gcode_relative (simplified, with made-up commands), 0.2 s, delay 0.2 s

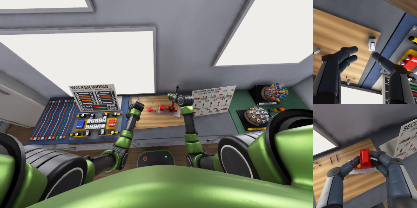R 568 -198 1038, 60 -26 -76, -34 -94 5, 15, tips 0 -16 144, 12 17 146, -12 16 147. L 451 167 860, 2 -1 -100, -23 97 -1, 34, tips 0 26 145, 12 -25 147, -12 -25 147. Base. Camera 99 -5 1753, 49 -4 -87, -8 -100 0

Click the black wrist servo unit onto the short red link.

T1 G91 G1 X0.0 Y0.0 Z0.0 A0.0 B0.0 C0.0 S0.2
T2 G91 G1 X-0.3 Y0.5 Z-4.0 A0.0 B0.0 C0.0 S33.6
